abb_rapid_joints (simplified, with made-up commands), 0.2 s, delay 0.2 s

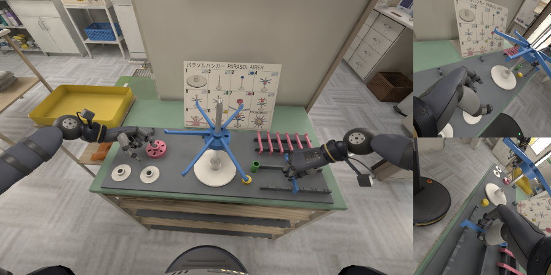R joints 91 77 -120 108 121 -46 -77, 396 -304 77, 1 -1 -100, 7 100 -1, 3, tips 15 37 124, 24 55 126, 7 55 125, -9 40 59, -21 39 53. L joints 33 63 -44 99 115 -57 7, 461 208 144, -44 -66 -60, -89 43 17, 38, tips 15 -10 124, 15 -83 126, 6 -44 74, -10 -40 66, -21 -39 60. Torso joints 723. Base. Head 0 51. Camera 126 0 629, 63 0 -78, 0 -100 0
T_ROB_R: MoveAbsJ [91.4,77.0,-119.6,108.2,121.3,-46.3,-76.9], v10, fine, tool0;
T_ROB_R: g_MoveTo 3.1;
T_ROB_R: Set_thumb [15.1,36.8,124.4];
T_ROB_R: Set_index [23.8,54.6,126.0];
T_ROB_R: Set_middle [6.9,55.3,125.5];
T_ROB_R: Set_ring [-9.4,40.1,59.2];
T_ROB_R: Set_little [-21.0,39.3,53.4];
T_ROB_L: MoveAbsJ [33.3,62.9,-43.8,98.5,115.1,-56.7,6.7], v10, fine, tool0;
T_ROB_L: g_MoveTo 38.5;
T_ROB_L: Set_thumb [15.3,-9.8,124.4];
T_ROB_L: Set_index [15.3,-83.0,125.6];
T_ROB_L: Set_middle [6.0,-43.6,74.3];
T_ROB_L: Set_ring [-9.6,-40.1,66.5];
T_ROB_L: Set_little [-21.2,-38.9,59.9];
Set_torso [723.1];
Set_base [0.0,0.0,0.0];
Set_head [0.0,50.9];

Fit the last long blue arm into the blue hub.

T_ROB_R: MoveAbsJ [92.9,78.1,-118.4,109.4,120.7,-48.6,-75.1], v30, fine, tool0;
T_ROB_R: g_MoveTo 0.0;
T_ROB_R: Set_thumb [16.4,51.1,119.7];
T_ROB_R: Set_index [21.8,45.9,122.8];
T_ROB_R: Set_middle [5.8,48.8,122.6];
T_ROB_R: Set_ring [-10.4,41.1,56.3];
T_ROB_R: Set_little [-20.8,40.1,52.6];
T_ROB_L: MoveAbsJ [33.3,62.9,-43.8,98.6,115.1,-56.7,6.7], v10, fine, tool0;
T_ROB_L: g_MoveTo 38.7;
T_ROB_L: Set_thumb [15.3,-9.7,124.3];
T_ROB_L: Set_index [15.3,-82.6,125.5];
T_ROB_L: Set_middle [6.6,-43.7,74.4];
T_ROB_L: Set_ring [-9.6,-40.9,66.0];
T_ROB_L: Set_little [-21.0,-38.9,60.3];
